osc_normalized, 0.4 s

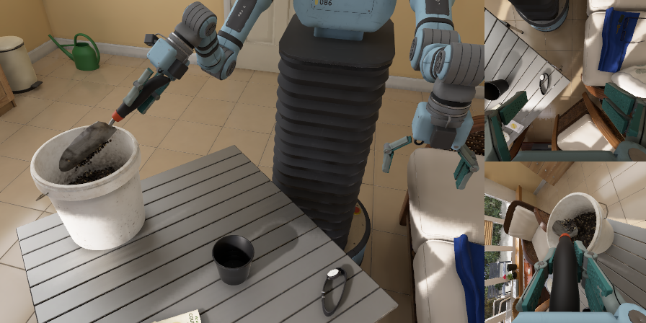R 502 -415 353, 53 -53 -66, -71 14 -69, 30. L 552 212 309, 0 0 -100, 0 100 0, 120. Camera 1184 37 806, -74 -22 -63, -27 96 -1

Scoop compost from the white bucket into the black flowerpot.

[-0.018, -0.125, 0.064, 0.012, 0.231, 0.314, 0.98, 0.000, 0.000, 0.000, 0.000, 0.000, 0.000, -1.00]
